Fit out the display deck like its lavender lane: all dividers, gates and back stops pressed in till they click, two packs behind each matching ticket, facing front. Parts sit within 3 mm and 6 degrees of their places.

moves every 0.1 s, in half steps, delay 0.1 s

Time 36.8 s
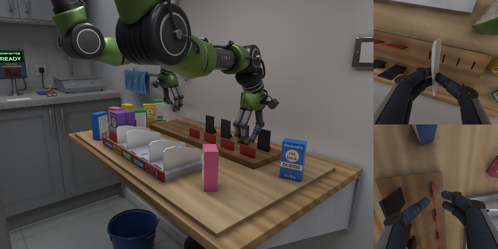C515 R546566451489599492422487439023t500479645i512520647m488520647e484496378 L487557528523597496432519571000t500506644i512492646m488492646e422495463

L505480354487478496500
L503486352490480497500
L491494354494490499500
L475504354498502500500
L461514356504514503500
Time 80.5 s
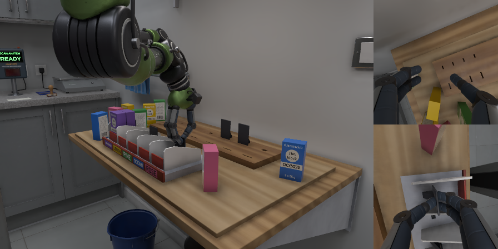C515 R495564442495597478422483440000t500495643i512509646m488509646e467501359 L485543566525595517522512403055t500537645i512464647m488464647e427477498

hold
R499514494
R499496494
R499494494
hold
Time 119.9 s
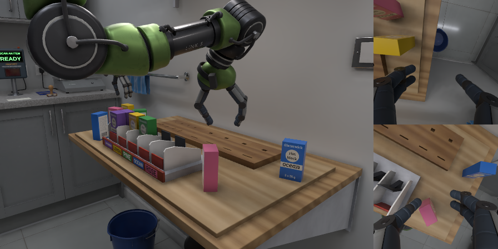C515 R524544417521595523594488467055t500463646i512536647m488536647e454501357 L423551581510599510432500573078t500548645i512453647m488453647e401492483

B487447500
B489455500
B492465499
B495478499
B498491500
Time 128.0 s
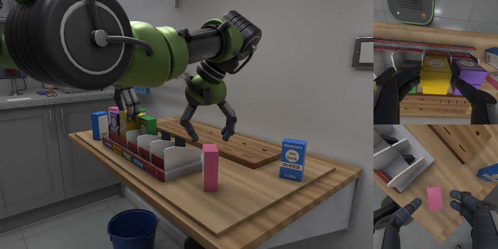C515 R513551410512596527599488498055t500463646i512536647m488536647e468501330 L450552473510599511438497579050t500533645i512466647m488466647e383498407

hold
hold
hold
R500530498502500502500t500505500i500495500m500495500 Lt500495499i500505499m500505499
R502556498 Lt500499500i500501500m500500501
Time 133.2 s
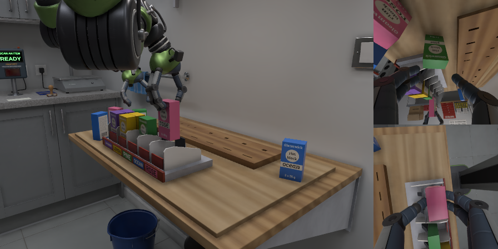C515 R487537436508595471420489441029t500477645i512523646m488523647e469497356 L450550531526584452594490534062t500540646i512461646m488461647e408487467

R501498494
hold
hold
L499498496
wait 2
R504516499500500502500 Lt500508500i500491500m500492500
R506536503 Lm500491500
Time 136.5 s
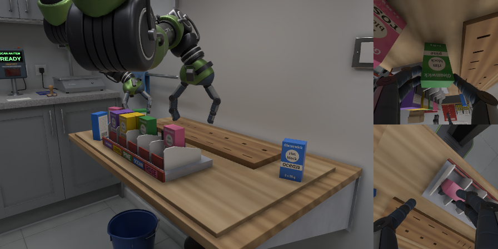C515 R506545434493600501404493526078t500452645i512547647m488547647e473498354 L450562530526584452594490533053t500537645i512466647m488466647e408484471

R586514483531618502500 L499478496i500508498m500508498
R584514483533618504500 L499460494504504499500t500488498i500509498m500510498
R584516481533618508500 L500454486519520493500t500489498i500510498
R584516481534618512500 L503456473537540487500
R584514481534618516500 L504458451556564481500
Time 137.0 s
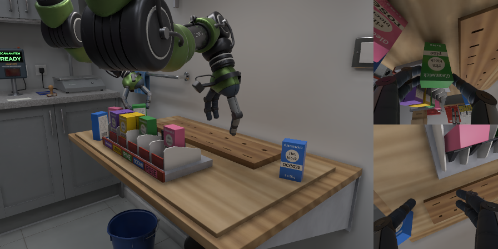C515 R525549432504596529462475589078t500452645i512547647m488547647e479498353 L450556529524587456596486525051t500534645i512466646m488466647e408487467

R584512483533618518500 L505456433570582479500
R583508483529618522500 L507456416578594480500
R583504483524616527500 L506456410581598483500
R580500481519616534500 L508458406579600490500
R578496482513616539500 L506460404580600496500
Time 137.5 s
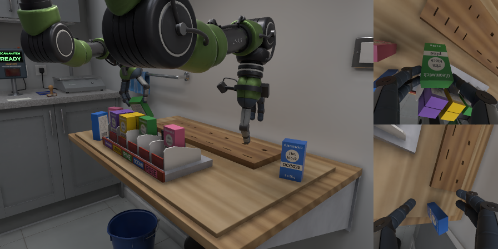C515 R545551429520590539551456574078t500452645i512548647m488547647e486497353 L451547514521598496584480450051t500534645i512466646m488466646e406497444

R578492482507616541500 L506460404583598501500
R578490482504614544500 L506460404581598505500
R574488482500614544500 L504458407578602512500
R570490483496610545500 L502456409575604520500
R556496485495600539500 L501456413570606527500
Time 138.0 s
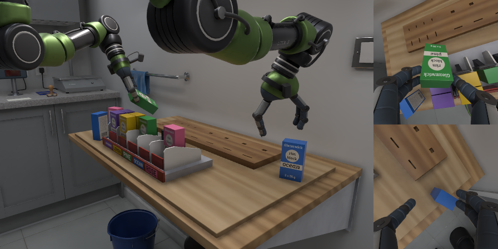C515 R563550425518596523598481500078t500452645i512548647m488547647e500491357 L453538494531588537523531408051t500534645i512466646m488467646e399501414

R543502488494586533500 L501456417563608532500
R525512491495564523500 L498456420558608539500
R514514496496540515500 L496456422554608543500
R504512497499520506500 L496460424551608548500
L496466426547608552500
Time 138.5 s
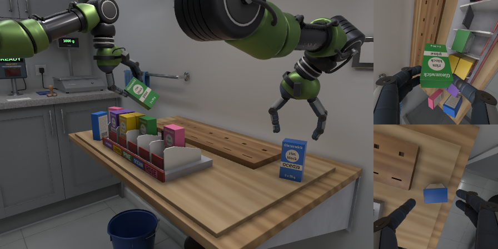C515 R570552423507599512586500449078t500452645i512548647m488547647e510487359 L454528476544578545441563449050t500534645i512466646m488467646e384497399

L497478428544608557500
L499492432542606559500
L506510439545604563500
L511526446547598564500
L517538459548586558500
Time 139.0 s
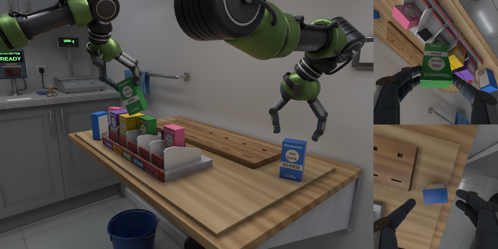C515 R570552423507599512585500447078t500452645i512548647m488547647e510487359 L454526460541584536411529534050t500534645i512467646m488467646e368494405

L520544471545572549500
L516544484537552534500
L511538492525532521500
L503524496
L500510498504506503500
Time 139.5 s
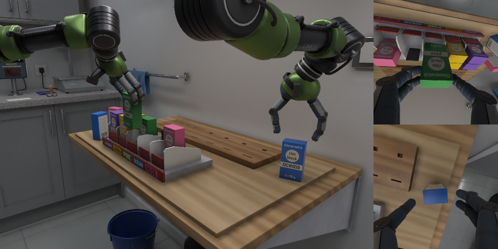C515 R570552423507599512585500448078t500452645i512548647m488547647e510487359 L457536456532584544433487573050t500534645i512466646m488467646e365494418

L498502498
hold
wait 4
R498500500 L498500500
hold
hold
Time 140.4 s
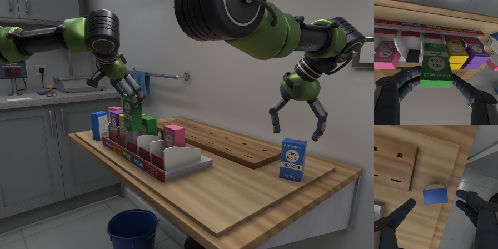C515 R570552423507599512585500448078t500452645i512548647m488547647e510487359 L458537456532584544434486574050t500534645i512466646m488467646e365494419

L498498498
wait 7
L509512507498502498500
L518528514496504499500
L520544516496504499500
L513552510
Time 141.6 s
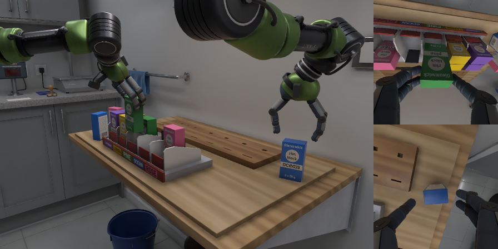C515 R570552423507599512585500448078t500452645i512548647m488547647e510486359 L459539457533584543435488575050t500534645i512466646m488467646e366494418

L506560503
L500562500
L498554498
L496542499
L498528498
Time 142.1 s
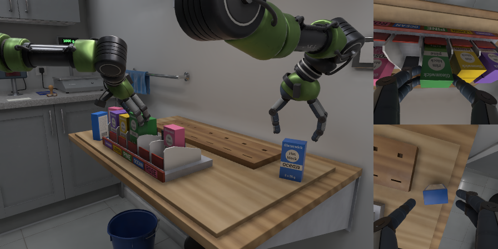C515 R570553423507599512585500448078t500452645i512548647m488547647e510487359 L461552459533585542435488575050t500534645i512466646m488467646e368495416

L498518498
hold
hold
hold
Lt500495499i500504499m500505499
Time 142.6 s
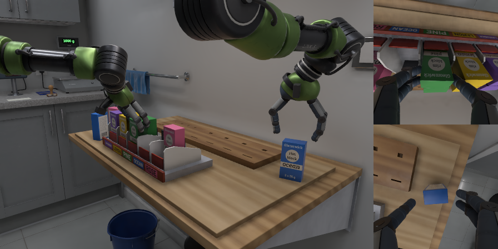C515 R570553423507599512585500448078t500452645i512548647m488547647e510486359 L461556459534584542435488575050t500535645i512467646m488467646e369495416

L498500498t500499500i500500501m500500501
Lt500501500i500498500m500498500
L498496498t500502500i500497500m500497500
L498476498t500503500i500496500m500496500
L498456498498496498500t500503500i500497500m500497500
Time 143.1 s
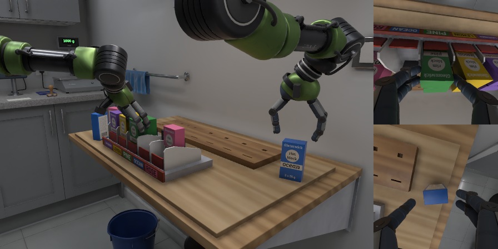C515 R570553423507599512585500448078t500452645i512548647m488547647e510486359 L461556459533585542435488575056t500537645i512464646m488464647e369495416

L492446501491476489500
L485452508481450478500
L470462520474424469500m500499500
L454470536471406463500i500499500
L440480550470396459500
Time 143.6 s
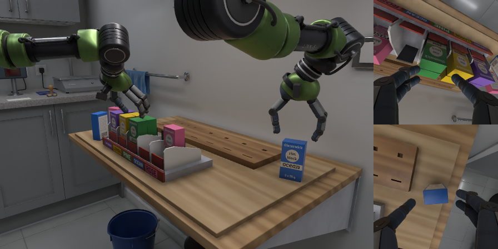C515 R570552423507599512585500448078t500452645i512548647m488547647e510487359 L457546461532585542414507550060t500540645i512462646m488462647e370495414

L433488559472394457500
L430496564472392455500
L430500566474392455500
L430504568476392455500
L428504570476392455500
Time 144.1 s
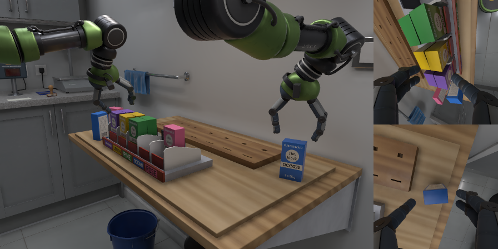C515 R570552423507599512585500448078t500452645i512548647m488547647e510487359 L442544475524585546415542467061t500540645i512461646m488462647e377496400

L428506570478392452500
L426504570480392452500
L429506572480392452500
L433506573478392452500
L441506574476392455500
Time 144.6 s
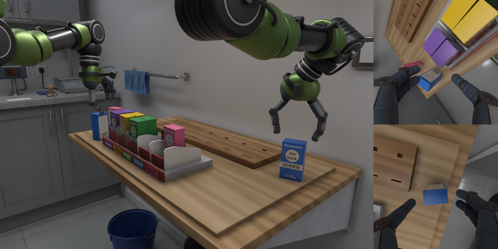C515 R570553423507599512585500448078t500452645i512548647m488547647e510486359 L427546491515586548489550414061t500540645i512461646m488462647e393498397

L447506573472392455500
L455508572466394458500
L463510569464398458500
L471512558465410464500
L479516543468422470500
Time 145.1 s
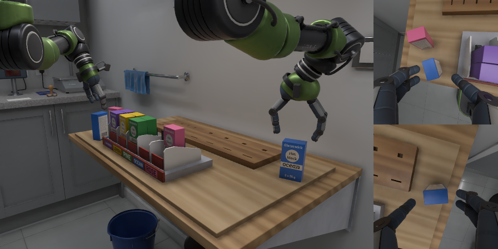C515 R570553423507599512585500448078t500452645i512548647m488547647e510487359 L416548508510593536570519431061t500540645i512461646m488462647e401501412

L487518526475444479500
L493520511484464488500
L496514503493482495500
hold
L500500498
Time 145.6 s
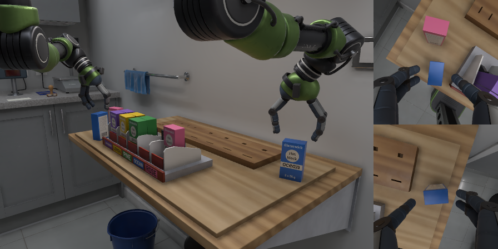C515 R570552423507599512585500448078t500452645i512548647m488547647e510487359 L414552512511596525591500459061t500540645i512461646m488462647e401501420

hold
hold
L500524498500504500500t500496500i500504500m500504500
L500548498500506500500t500495500i500505500m500505500
L499554496t500495500i500505500m500505500
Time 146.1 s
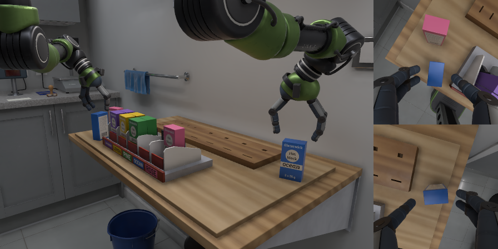C515 R570552423507599512585500448078t500452645i512548647m488547647e510487359 L414555512512596525591500458057t500538645i512463646m488463647e401501420

L500542498t500495500i500505500m500505500
L500522498502502500500t500495500i500505500m500505500
Lt500495500i500505500m500505500
Lt500495500i500505500m500505500
Lt500495500i500505500m500505500
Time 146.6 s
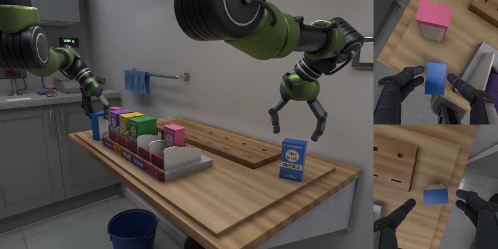C515 R570552423507599512585500448078t500452645i512548647m488547647e510487359 L414562512512596525590500456043t500530645i512470647m488470647e401501421

Lt500496500i500505500m500505500
L498500498t500496500i500505500m500505500
Lt500496500i500505500m500505500
Lt500496500i500505500m500505500
Lt500499500i500501500m500501500
Lt500495499i500503499m500504499
Lt500490497i500506498m500507498
L500496498t500489496i500507497m500508497
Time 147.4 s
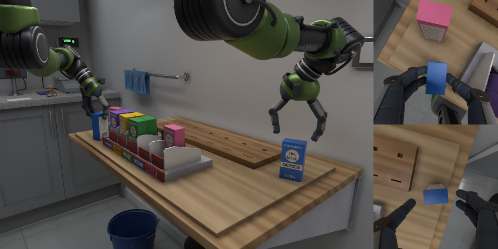C515 R570553423507599512585500448078t500452645i512548647m488547647e510487359 L414562512512596525590500456031t500525646i512477647m488477647e401501421

L500480498t500488496i500509497m500509497
L500460498502504500500t500489497i500509498
L507452493511524505500t500490497m500510497
L517454488524550513500
L533452477537578521500
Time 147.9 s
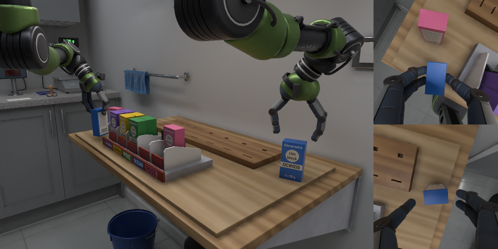C515 R570552423507599512585500448078t500452645i512548647m488547647e510487359 L415557512513596527588502452028t500523645i512477646m488477647e401501420

L548446469546598528500
L560438464551608532500
L566438461553612535500
L568438461552612540500
L568438461550614542500
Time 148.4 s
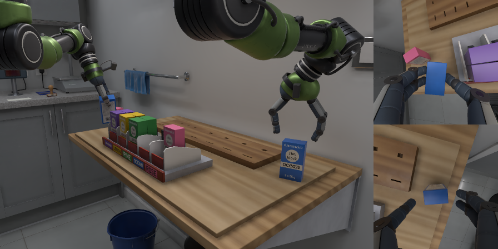C515 R570553423507599512585500448078t500452645i512548647m488547647e510487359 L426544507520586547531540414028t500523645i512477647m488478647e400500410

L565440459544614545500
L562446454539614549500
L560456448533614552500
L555464442530614557500
L551470439528614557500
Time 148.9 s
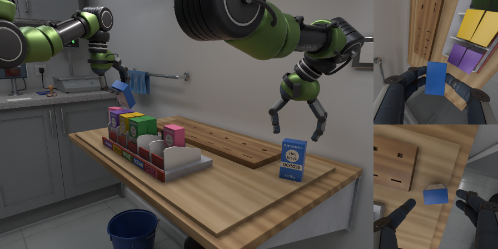C515 R570553423507599512585500448078t500452645i512548647m488547647e510487359 L441532497536579550441560446028t500523645i512477647m488478647e394499404

L548476435526614559500
L546478434522616558500
L546480432521616556500
L544482432519618554500
L543484430519618552500
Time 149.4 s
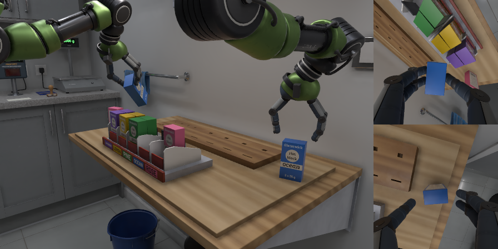C515 R570552423507599512585500448078t500452645i512548647m488547647e510487359 L453526483535588532408526530028t500523645i512477647m488478647e386499406

L543484430516620548500
L545486428514620547500
L545488430512622545500
L545490430510622545500
L545494430508622545500
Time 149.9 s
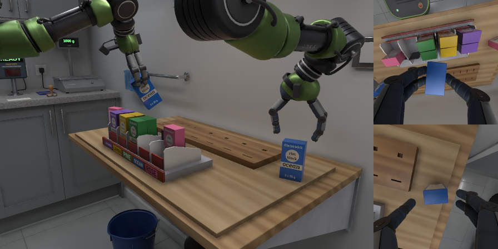C515 R570553423507599512585500448078t500452645i512548647m488547647e510487359 L463523466521596516469491595028t500523645i512477647m488478647e380498410

L544498432506620544500
L540510438505608542500
L537524447505594540500
L531542460507574537500
L525554473509554535500
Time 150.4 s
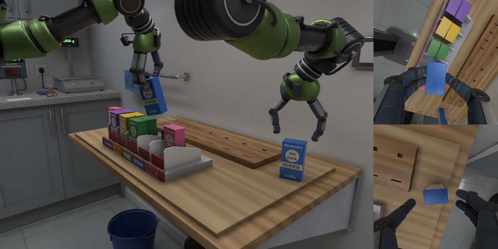C515 R570553423507599512585500448078t500452645i512548647m488547647e510487359 L473525452498599513557491582028t500523645i512477647m488478647e383499415

L516558484509534525500
L509552491508520517500
L501534496
hold
hold
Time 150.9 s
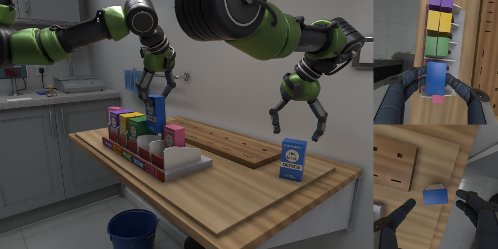C515 R570553423507599512585500448078t500452645i512548647m488547647e510487359 L476536448483596522578500562028t500523645i512477647m488478647e388500417

hold
hold
L502518502500500502500
L507540505501500504500
L509560509501500504500
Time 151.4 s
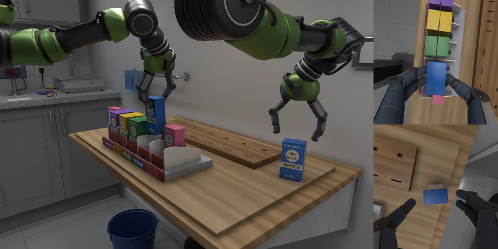C515 R570553423507599512585500448078t500452645i512548647m488547647e510487359 L476537448483596522578500562028t500523645i512477647m488478647e388500417

L509568509
L509564509
L507556507
L505542505
L502528502
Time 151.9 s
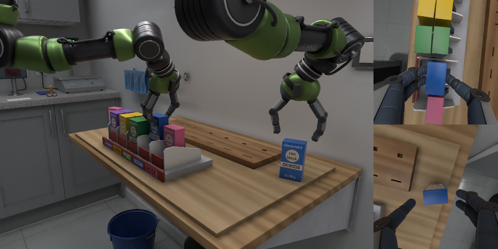C515 R570553423507599512585500448078t500452645i512548647m488547647e510487359 L479552451481596522578502562028t500523645i512477647m488478647e390500417

L502518500
L500512500
hold
hold
hold
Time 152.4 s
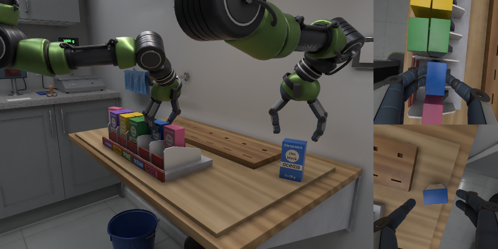C515 R570553423507599512585500448078t500452645i512548647m488547647e510487359 L480556451481596522578501562028t500523645i512477647m488478646e391500417

R498518498t500505500i500495500m500496500 Lt500495499i500505499m500505499
R496538499498502500500 L498502498t500499500i500500501m500500501
R496542499t500505500m500496500 Lt500501500i500498500m500498500
R496532501t500505500i500495500m500495500 L498498498t500503500i500497500m500497500
R498518498t500505500i500495500m500495500 L496478499t500504499i500496499m500497499
Rt500505500i500495500m500495500 L494454503498498500500t500508500i500492500m500492500
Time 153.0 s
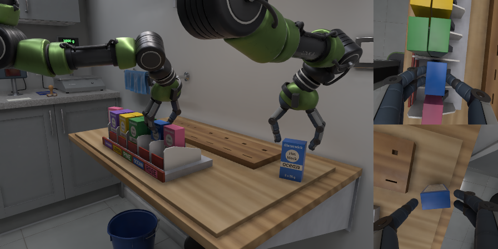C515 R570559423507599511585500447068t500457645i512542647m488542647e511486360 L480556451481596522578501562033t500525645i512475647m488475647e391500417

Rt500505500i500495500m500495500 L481444527496478497500t500516501i500485500m500484500
Rt500505500i500495500m500495500 L465448557493454493500t500519501i500480500m500480500
Rt500505500i500495500m500495500 L443460590491432489500t500515500
Rt500505500i500495500m500495500 L428472614491422489500
R498498500t500501500i500499500m500499500 L420484627491416489500
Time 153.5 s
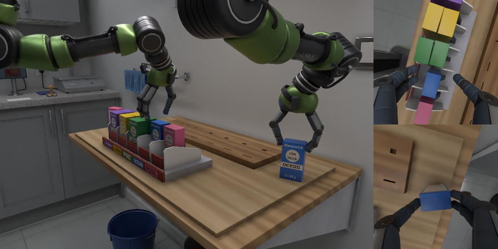C515 R570560423507599511585500447054t500464646i512535647m488535647e511486360 L474546460481597513562502579072t500545646i512456647m488456647e391500416

R498494500t500504499i500497499m500497499 L416492632492416489500i500499500
R498478500t500509498i500494499m500493499 L415498634495416491500
R494460501t500512497i500491498m500491498 L413500634495418493500
R474446503502504500500t500511498 L413500634495420493500
R449440509502508500500t500511498i500490498m500490498 L412502632493422493500
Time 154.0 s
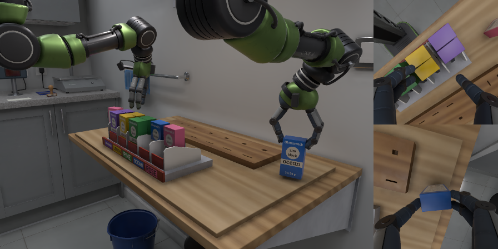C515 R570557423507599511585500447051t500466645i512534647m488534647e510486359 L456545489487599495502506600078t500548645i512453647m488453647e399501417

R413436515502514500500 L412502632491422493500
R388434521500516500500 L412502632491424495500
R368434523500518502500 L410502633489426495500
R362434526502518502500 L412502629489428495500
R362434526502518502500 L421506617487434496500
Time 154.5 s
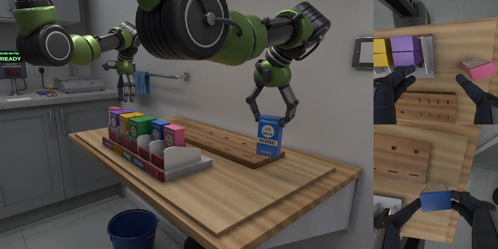C515 R551543427508599511579500439050t500466645i512534646m488534646e495494353 L437545518500598482446515583078t500548645i512453647m488453647e410499436

R362436526503518504500 L434510599489442495500
R364436524501518504500 L453518569492456497500
R364438522501518506500 L471524540494468499500
R361444520499516506500 L486518516
R357452519497516506500
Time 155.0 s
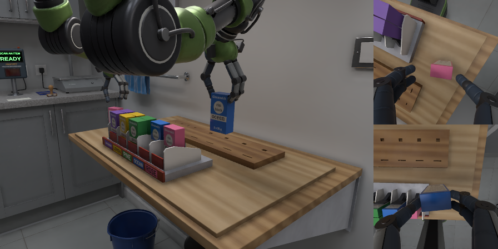C515 R520529433508599510569502428050t500466645i512534646m488534646e480499347 L424549539512596476418524551078t500548645i512453647m488453647e411491459

R353466515495512507500
R351480515493510507500
R357500515493506507500
R367516519495504505500
R390538522502502500500
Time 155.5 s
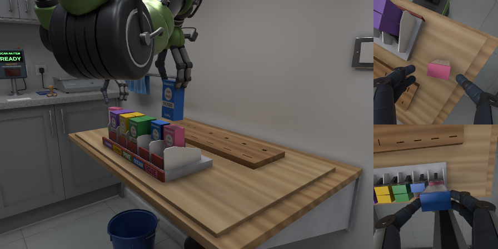C515 R487522437505600505562501422050t500466645i512534646m488534646e472500344 L423550539513596476416523549078t500548645i512453647m488453647e411491460

R416554523509500495500
R447558515513498494500
R473550508511498494500
R490530501
R498514498
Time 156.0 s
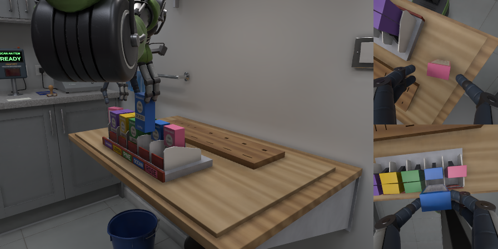C515 R469533442508599510562503422050t500466645i512534646m488534646e469500340 L423550539513596476416523549078t500548645i512453647m488453647e411491460

hold
hold
hold
L499498496
hold
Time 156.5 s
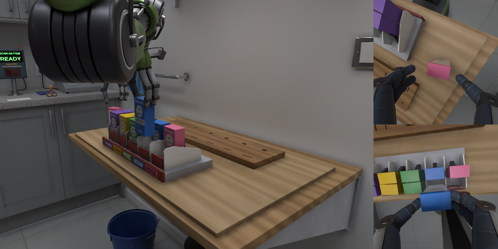C515 R469535443509599511562503422050t500466645i512534646m488534646e469500339 L423550540513596476416523549078t500548645i512453647m488453647e411491460

hold
R501498496 L501496496
hold
L501498496
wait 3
R509512505
R518528512500502500500
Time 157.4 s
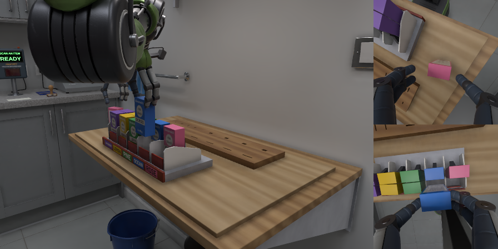C515 R469535442509599511562503422050t500466645i512534646m488534646e469500339 L424550539513596476416523549078t500548645i512453647m488453647e411491460

R520544514
R515552508
R506560503
R502562498
R499554496
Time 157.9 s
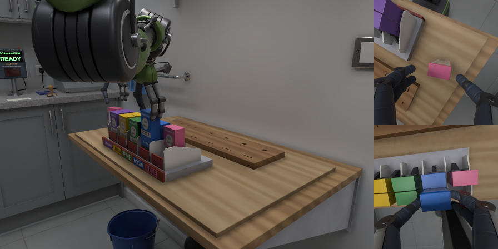C515 R472546445508599510561503421050t500466645i512534646m488534646e470500340 L424550539513596476416523549078t500548645i512453647m488453647e411491460

R497540496
R497526496
R497518496
hold
hold
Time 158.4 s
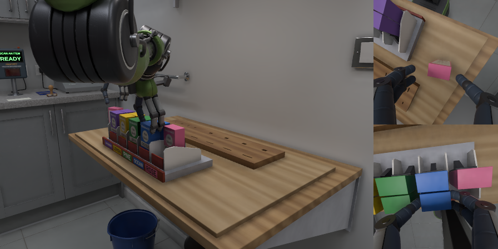C515 R472554445509599511561503421050t500466645i512534646m488534646e470500339 L424550539513596476416523549078t500548645i512453647m488453647e411491460

hold
hold
R502502498t500505499i500496499m500495499 L500530498t500494500i500505500m500505500
Rt500501500i500500501m500500501 L500558498
Rt500499500i500502500m500502500 L499566496i500505500m500505500
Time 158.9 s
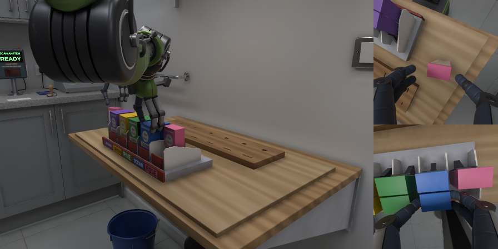C515 R472554445509599511561503421051t500466645i512534646m488534646e470500339 L424553539513596476416523549073t500546645i512455647m488455647e411491460

R499498496t500498500i500503500m500503500 L499550496t500495500i500505500m500505500
R499478496t500496500i500503500m500504500 L499528496t500495500i500505500m500505500
R503456494500502502500i500503500m500503500 Lt500495500i500505500m500505500
R519446473501508504500i500502500 Lt500495500i500505500m500505500
R540450448499514506500 Lt500495500i500505500m500505500
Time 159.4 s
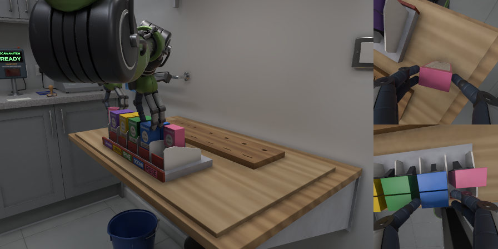C515 R473550445508599511561504421059t500462645i512538647m488538647e470500339 L424562539513596476416524549059t500538645i512462647m488462647e411490461

R566460417497522508500t500499500 Lt500495500i500505500m500505500
R583468396495528509500 Lt500499500i500501500m500501500
R593474381495532507500 Lt500496499i500503499m500503499
R597476376495534507500 L500498498t500491498i500506499m500506499
R597476376495536507500 Lt500488498i500508499m500509499
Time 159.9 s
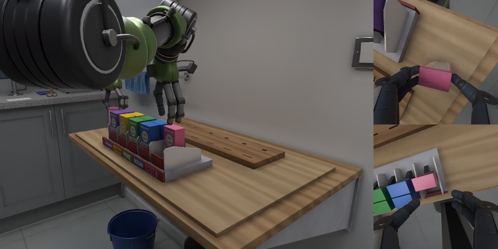C515 R489542424503600507544505410061t500461645i512538646m488539647e467501326 L424562539513596476416523549054t500536645i512465647m488465646e411490461

R597476376493540505500 L500494498i500508499
R597478376492542503500 L500478498t500489498i500509499m500509499
R595478377492542503500 L501460494502498498500
R586482388494540503500 L513446478507480495500
R576484401494536501500 L531440456515458488500
